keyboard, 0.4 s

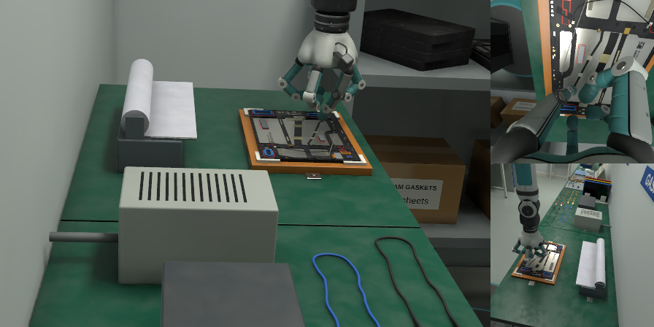R 164 441 1376, 0 100 0, -73 0 69, 20, tips 0 0 147, 26 -8 108, 16 22 108, -15 22 108, -26 -8 108. Base. Camera 488, 2 37 93, 100 -6 0

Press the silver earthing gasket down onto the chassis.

> a4 f2 s42 e33
